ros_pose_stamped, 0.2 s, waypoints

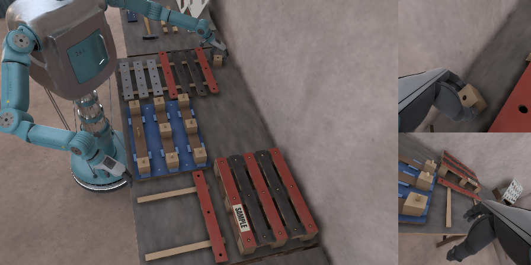R 580 -360 147, 0 0 -100, 98 20 0, 82, tips 15 -2 125, 21 95 126, 4 95 126. L 468 626 39, 0 0 -100, -87 -50 0, 44, tips 15 -16 124, 21 -75 125, 4 -75 125. Base. Camera 1136 -761 1245, -30 55 -78, 85 53 5
right_pose: {position: {x: 0.5798, y: -0.3599, z: 0.1472}, orientation: {x: -0.634, y: -0.774, z: -0.001, w: 0.000}}
right_gripper: {position: 0.0820}
right_thumb: {thumb_x: 0.0146, thumb_y: -0.0022, thumb_z: 0.1247}
right_index: {index_x: 0.0210, index_y: 0.0948, index_z: 0.1257}
right_middle: {middle_x: 0.0035, middle_y: 0.0948, middle_z: 0.1255}
left_pose: {position: {x: 0.4678, y: 0.6260, z: 0.0395}, orientation: {x: -0.866, y: 0.500, z: 0.000, w: 0.000}}
left_gripper: {position: 0.0444}
left_thumb: {thumb_x: 0.0151, thumb_y: -0.0158, thumb_z: 0.1242}
left_index: {index_x: 0.0207, index_y: -0.0750, index_z: 0.1254}
left_middle: {middle_x: 0.0040, middle_y: -0.0754, middle_z: 0.1253}
base: {forward: 0.0000, left: 0.0000, turn_left: 0.000}

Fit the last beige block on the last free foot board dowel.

right_pose: {position: {x: 0.5799, y: -0.3602, z: 0.1472}, orientation: {x: -0.634, y: -0.774, z: -0.001, w: 0.000}}
right_gripper: {position: 0.0823}
right_thumb: {thumb_x: 0.0147, thumb_y: -0.0021, thumb_z: 0.1247}
right_index: {index_x: 0.0210, index_y: 0.0950, index_z: 0.1256}
right_middle: {middle_x: 0.0036, middle_y: 0.0951, middle_z: 0.1255}
left_pose: {position: {x: 0.4680, y: 0.6262, z: 0.0397}, orientation: {x: -0.863, y: 0.504, z: 0.000, w: 0.001}}
left_gripper: {position: 0.0299}
left_thumb: {thumb_x: 0.0171, thumb_y: -0.0424, thumb_z: 0.1183}
left_index: {index_x: 0.0207, index_y: -0.0580, index_z: 0.1214}
left_middle: {middle_x: 0.0041, middle_y: -0.0644, middle_z: 0.1232}
base: {forward: 0.0004, left: -0.0004, turn_left: 0.000}
